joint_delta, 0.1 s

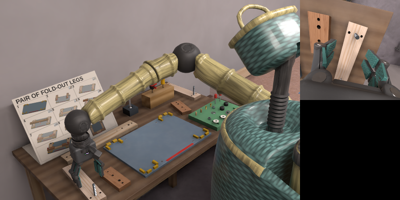R joints 111 -12 78 90 111 76 -89, 519 390 79, 0 -1 -100, -10 99 -1, 78. Torso joints 503. Camera -418 644 862, 77 -44 -46, -52 -85 -5

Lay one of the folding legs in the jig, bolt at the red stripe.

R500498495499497492501500
